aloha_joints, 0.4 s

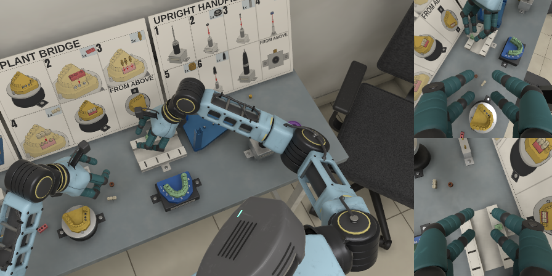R joints 62 18 -60 77 73 -75 65, 559 26 883, 12 50 -86, 96 -27 -1, 24, tips 19 -20 131, 19 20 131, -19 20 131, -19 -20 131. L joints 36 52 -17 120 86 -93 72, 456 182 1001, 25 -52 -82, -90 -43 0, 24, tips 19 20 131, 19 -20 131, -19 -20 131, -19 20 131. Torso joints 649. Base. Camera -30 177 2032, 41 -23 -88, -40 -92 6
[0.633, 0.906, -0.290, 2.102, 1.493, -1.615, 1.262, 0.22, 0.019, 0.020, 0.131, 0.019, -0.020, 0.131, -0.019, -0.020, 0.131, -0.019, 0.020, 0.131, 1.083, 0.308, -1.047, 1.351, 1.266, -1.302, 1.126, 0.22, 0.019, -0.020, 0.131, 0.019, 0.020, 0.131, -0.019, 0.020, 0.131, -0.019, -0.020, 0.131, 0.649, 0.000, 0.000, 0.000]

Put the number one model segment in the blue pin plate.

[0.633, 0.907, -0.289, 2.103, 1.494, -1.615, 1.262, 0.22, 0.019, 0.021, 0.131, 0.019, -0.020, 0.131, -0.019, -0.021, 0.131, -0.019, 0.020, 0.131, 1.152, 0.154, -1.021, 0.938, 1.403, -1.341, 0.606, 0.22, 0.019, -0.020, 0.131, 0.019, 0.020, 0.131, -0.019, 0.020, 0.131, -0.019, -0.020, 0.132, 0.649, 0.000, 0.000, 0.000]
